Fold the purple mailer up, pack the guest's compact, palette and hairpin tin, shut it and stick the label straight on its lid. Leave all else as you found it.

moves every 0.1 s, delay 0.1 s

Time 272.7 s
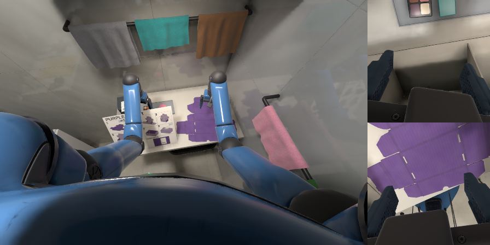C562 R541670366500600500599500485094e551634290 L437679371500600500599500485094e446641295

hold
R503501500502489501500 L513495510501504501500
R507503500504473503500 L534487525503510502500
R511504500505462504500 L551483530504514502500
R513504500506459504500 L559484525503516503500
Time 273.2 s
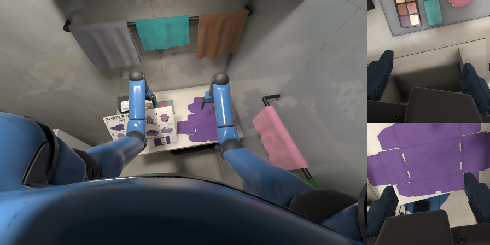C562 R543671366497600503599503512094e553635289 L447675378498600503597502475094e450639299

R512504500506459504500 L563490512502517503500
R511503499506460504500 L564495497502518502500
R510504498505460504500 L561499483502520502500
R509503498505459504500 L558502473502522502500
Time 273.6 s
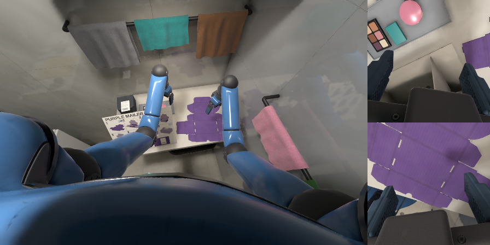C562 R548673366487599507573505568094e556638285 L474672381495600507587507451094e460636303

R510503498506459504500 L553504466502524502500
R511503498506459504500 L549504460502525502500
R508503498505470503500 L547504457502526501500
R504501499502487501500 L545504456503527501500
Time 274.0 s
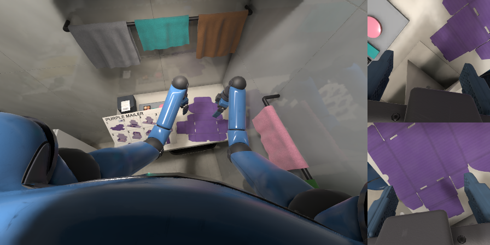C562 R553674365476597504519500598094e561637286 L500674363496599513558513420094e469642289

R500500499500497500500 L544504455503527502500
L544503455502526502500
L546503456501526502500
L546504457501526502500
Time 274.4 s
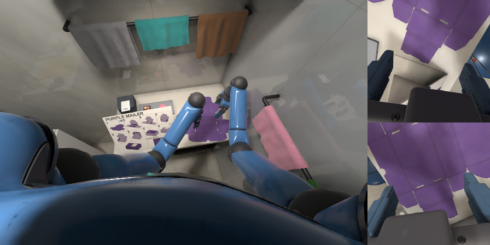C562 R553674365476597503516500599094e561637286 L518675346498598518526517405094e471646279

L546504457502526501500
L546505456502526501500
L533503467501519501500
L514501485500509500500
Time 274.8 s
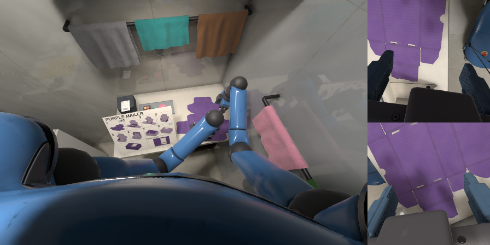C562 R553674365476597503516500599094e561637286 L537677328502598520488521403094e475647272

hold
hold
hold
hold
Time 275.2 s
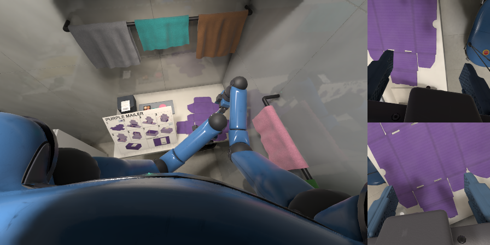C562 R553674365476597503516500599094e561637286 L539677326503598520484521403094e476647270

B500499501
B498493510
B495482524
B492471538
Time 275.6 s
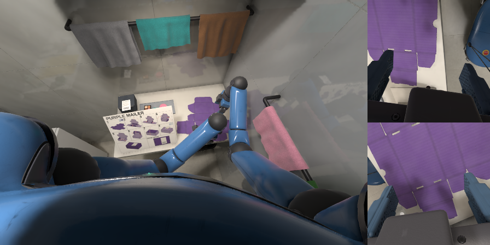C562 R553674365477597503516500599094e563637285 L539677326504598520484520403094e477647270

B490464546
B490464547
B492468542
B494477531
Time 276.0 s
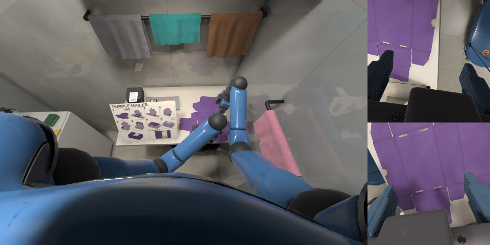C561 R552674366476597504516500599094e560637287 L538677326503598520484521403094e474647273

R497501503500500500500 B497489516
hold
hold
hold
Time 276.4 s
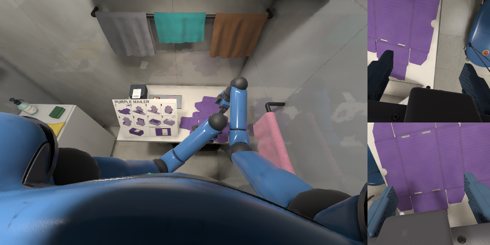C562 R553675365476597504516500599094e561637286 L539677326503598520484520403094e475647270

hold
hold
hold
hold
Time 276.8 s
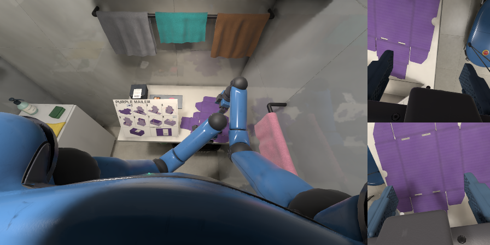C562 R553674365476597504516500599094e561637286 L539677326504598520484521403094e475647271

hold
hold
hold
R500502499e500503500 L500503499e500503500
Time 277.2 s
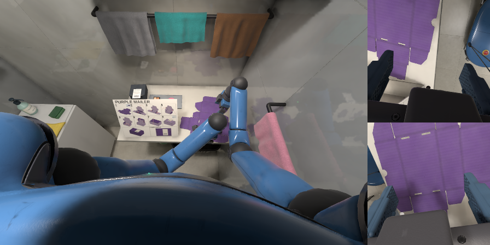C562 R553674365476597504516500599094e562637286 L539677326504598520484520403094e476647270

R501509499e500510500 L501509499e500510500
R501518500e500517500 L501517499e500517500
R500524500e500521499 L500524500e499521499
R500526500e500522499 L500526501e499521499
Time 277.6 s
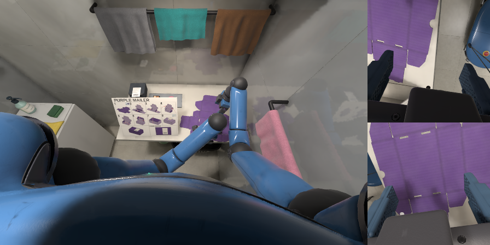C562 R553675365476597504516500599094e561638286 L539678326503598520484521403094e475647270

R499523500e500521499 L499523501e499521500
R500519500e500520500 L499520500e500520500
R500517500e500519501 L500518499e500520500
R500515500e500519501 L500515499e501520501
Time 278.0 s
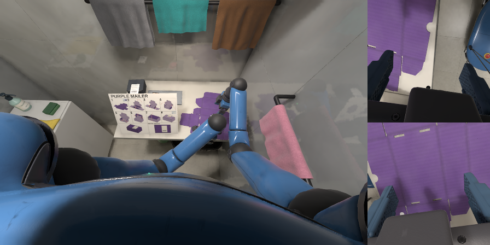C562 R553676365476597504516500599094e561637285 L539679326504598520484520403094e475646270

R500509500e500515501 L500509500e502515501
L500502500
hold
hold
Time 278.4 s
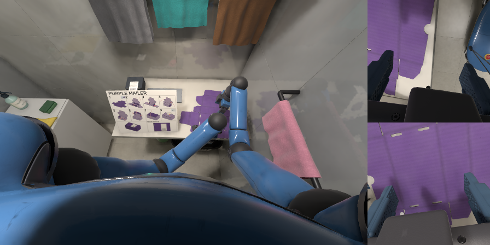C562 R553674365476597504516500599094e561638286 L539677326504598520484520403094e475647270

hold
R499504499500500501460 L500503500499500500460
R496521501501500505460 L500514501496500501460
R494540503502500510460 L499526502493500501460
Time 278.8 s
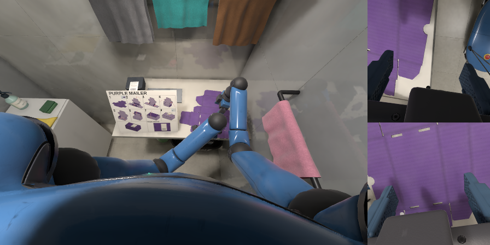C562 R552678366473596504516500599094e562638285 L539679326503598518484518403094e476646271

R492548504502500512500 L499532502492500501500
R492546503502500512500 L500532502491500501460
R495532501 L499531502491499502460
R498518500501500502500 L498529501492499501460
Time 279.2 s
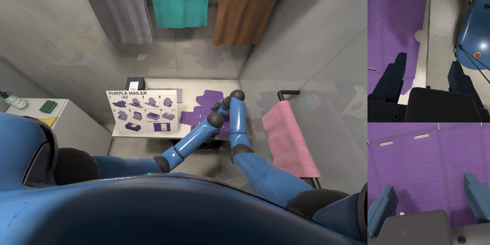C562 R549695366459591506516501599093e563639284 L538692327501600506484506401053e476646273

R500510499501500500460 L499517501495500500460
R500507498500500500460 L499505500499500500469
R500508498500500500468
R500508499
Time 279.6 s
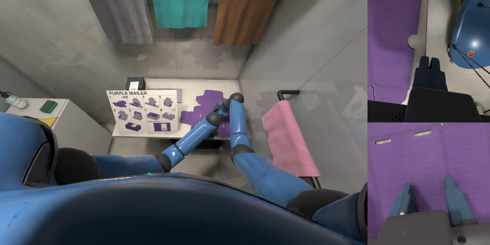C561 R550698367458591507516500599037e564639285 L538698328500600500485500401000e478645277

hold
hold
hold
L501501502
L502501503
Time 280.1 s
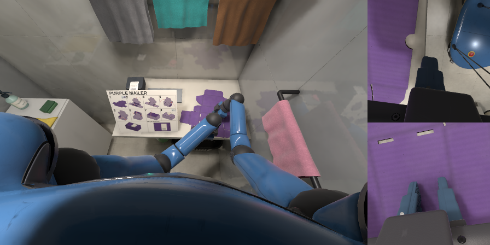C561 R550698367458591507516500599026e564639284 L538698328500600501485501401000e478645276

hold
hold
hold
R500512495 L501506505
R501515491 L501510509499500501500
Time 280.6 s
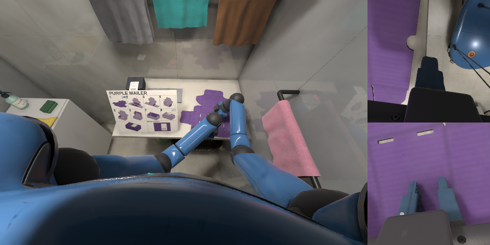C561 R549698367458591507516500599026e564639284 L539698328500600501485501401000e478645277

R501516490 L501508509
L502503507
L502503509
L503502513
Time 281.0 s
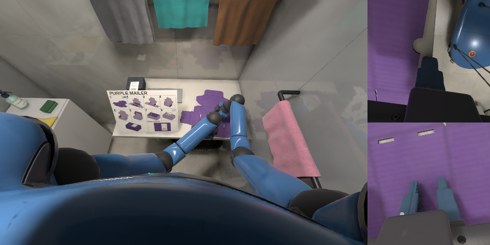C561 R550698366458590509516498599024e565640283 L539700331500600499484499401000e480644279

L502500512
L503497511
L503489513
L504481515
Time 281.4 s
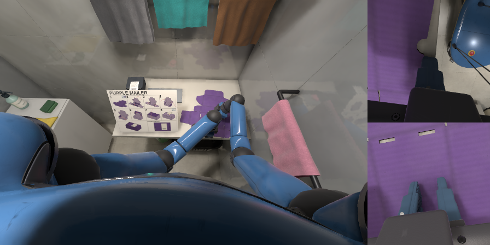C561 R550698366458590509516498599024e564640283 L539700332499600498484498401000e481643281

L505477519
R499517493 L505481518503500499500
L502497504506500498500
L500515489510500497500
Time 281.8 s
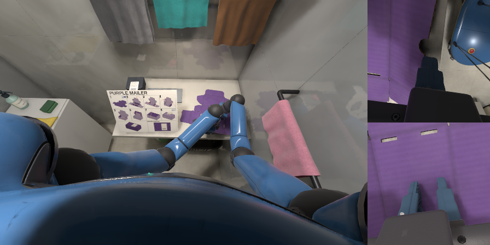C561 R550698366458590509516498599024e564640283 L540691336499600499484499401000e482642282

L500521488512500497500
L500517496513499497500
L501507507514499496500
L503496516513500494500
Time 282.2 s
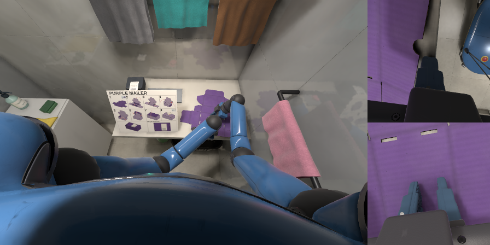C561 R550698366458590508516498599025e564640283 L539699331503598517485518403000e474647272

L504485521509500493500
L505477527506499493500
L506481533503499493500
L506491535502499493500
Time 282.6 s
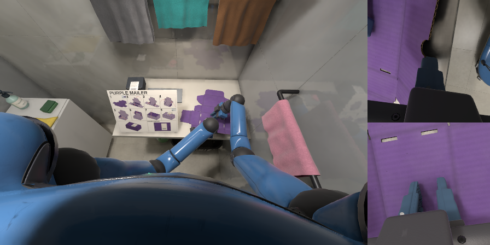C561 R550698367458590509516497599024e565640284 L540692338512595528487530405000e473648272

L505498531501499492500
L504502525501499491500
L503506522500499493500
L503509521500499495500
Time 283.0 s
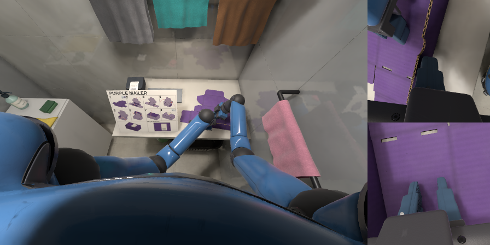C561 R550698366458590508516498599025e564640282 L542689348524592530491533406000e473647275

L503512519
L502514516
L501510510
hold
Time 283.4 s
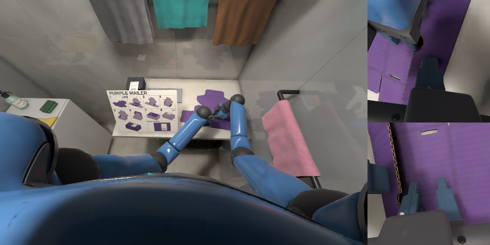C561 R550698366458590508516498599025e564640283 L543693355528591530493533406000e474646279

hold
L500500498497502501500
L499493489496503503500
L498492481494503504500
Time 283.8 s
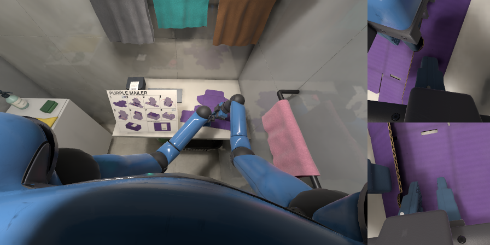C561 R550698366458590508516499599024e564640283 L543691354527592528492531405000e474646278

L494495477492502504500
L480504478489501504500
L464513482488498504500
L455517493487494503500
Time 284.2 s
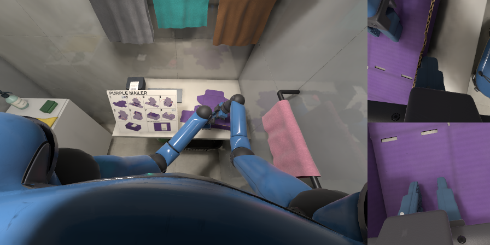C561 R550698366458590508516498599025e564640283 L538690345523596518488521403000e472647277

L453517505486490503500
L462514515486487503500
L474510522487485502500
L491504529491483501500
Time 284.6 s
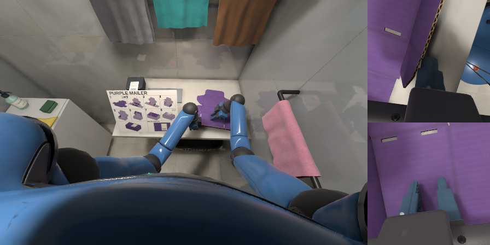C561 R550698366458590508516498599025e565640282 L519697346518598500505499400000e467647280

L504500533495482501500
L515498531497482501500
L521498525497482501500
L526499516497482501500
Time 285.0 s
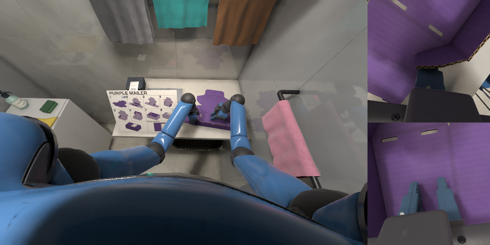C561 R550698366458590508516498599025e564640282 L521697358517598496531491405000e473641292

L529500508497482501500
L528502500497483501500
L523504494497482501500
L518504491497482500500
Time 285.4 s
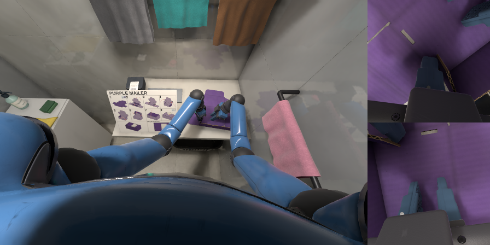C561 R550698366458590508516498599025e564640282 L531697361517599496553488416000e478637296

L513504491497483500500
L508503494497484500500
L503502498497485500500
L496500506497485501500
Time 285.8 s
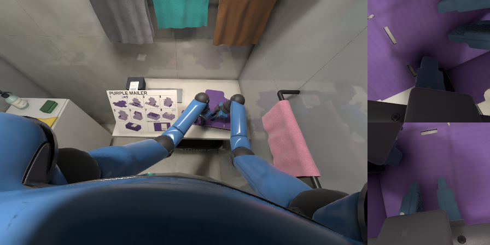C561 R550698366458590508516498599025e564640282 L536698357517598497575485435000e480637294

L488499513497483501500
L481498515497482501500
L475499514497482501500
L470500521497478504500
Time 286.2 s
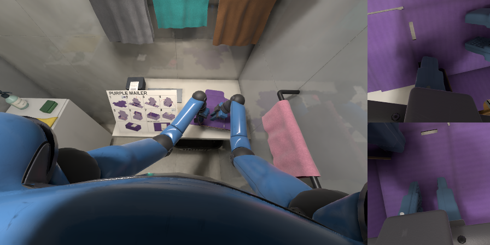C561 R550698366458590508516498599025e564640282 L530697361517599497589484457000e477638296

L469500532498476508500
L476500544500485510500
L484501550501495509500
L493502543501500507500
